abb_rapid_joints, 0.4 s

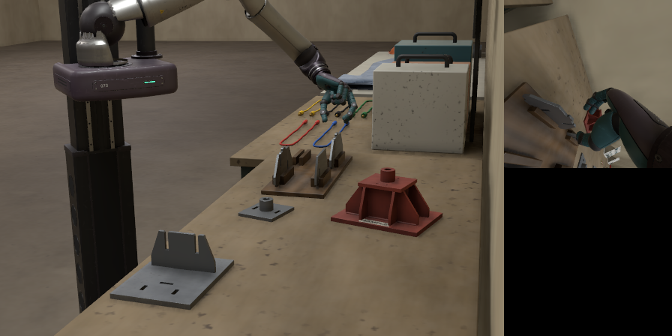R joints -78 73 20 59 97 -74 -105, 258 591 140, 47 -45 -76, 74 67 7, 44, tips 15 17 124, 24 76 125, 6 76 125, -10 40 66, -21 39 59. Torso joints 851. Base. Camera 1930 -482 521, -87 42 -26, 44 90 -2
MoveAbsJ [-77.9,72.9,20.0,59.4,96.8,-74.3,-105.4], vmax, fine, tool0;
g_MoveTo 44.1;
Set_thumb [15.3,17.1,124.4];
Set_index [23.8,76.1,125.0];
Set_middle [6.5,76.4,125.4];
Set_ring [-9.7,40.3,65.6];
Set_little [-21.4,38.9,59.4];
Set_torso [850.6];
Set_base [0.0,0.0,0.0];

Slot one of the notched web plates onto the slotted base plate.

MoveAbsJ [-81.0,79.0,21.2,48.4,97.4,-76.4,-116.6], vmax, fine, tool0;
g_MoveTo 44.0;
Set_thumb [15.4,17.0,124.4];
Set_index [23.8,76.1,124.9];
Set_ring [-9.8,40.2,65.6];
Set_little [-21.2,38.9,59.5];
Set_base [0.1,-0.1,0.0];
